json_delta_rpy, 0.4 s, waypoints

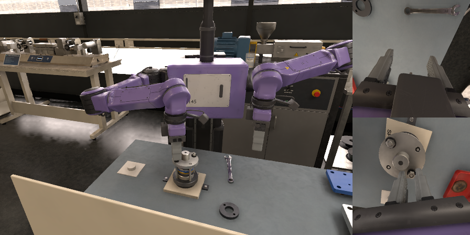R 436 -111 138, 0 0 -100, 98 18 0, 19. L 397 157 171, 0 0 -100, -96 26 0, 70. Base. Camera 1064 -57 557, -91 -7 -41, -7 100 -2

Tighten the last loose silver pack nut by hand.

{"right": {"position": {"x": -0.5, "y": -0.7, "z": -6.0}, "rotation": {"roll": 0.0, "pitch": 0.0, "yaw": 5.5}}, "left": {"position": {"x": 0.1, "y": -0.1, "z": 0.0}, "rotation": {"roll": 0.0, "pitch": -0.1, "yaw": 0.0}}}
